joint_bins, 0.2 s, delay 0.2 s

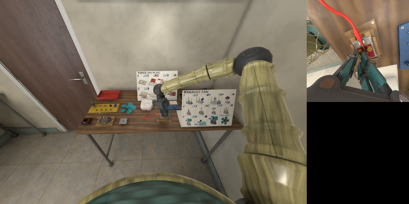R joints 112 28 47 102 110 73 13, 692 -153 73, -20 -22 -96, 73 -68 0, 11. Torso joints 702. Camera 134 -8 709, 75 -7 -66, -9 -100 0

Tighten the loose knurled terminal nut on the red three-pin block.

131 133 123 129 147 109 201 0 128
